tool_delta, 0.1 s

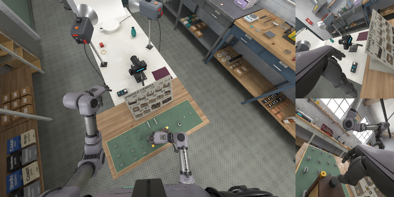R 27 789 -20, -53 85 0, -85 -53 1, 23, tips 15 20 124, 23 73 125, 5 43 74, -11 40 66, -27 37 60. L -286 620 251, 0 100 0, -29 0 -96, 96, tips 15 12 123, 26 -105 124, 5 -106 125, -16 -106 122, -40 -102 103. Base. Head -3 69. Camera 939, 0 93 36, 100 0 0

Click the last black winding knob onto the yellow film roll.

R500498503500503503500t500500500i500499500m500500500r500501499l500500500 L500500500 B500500500
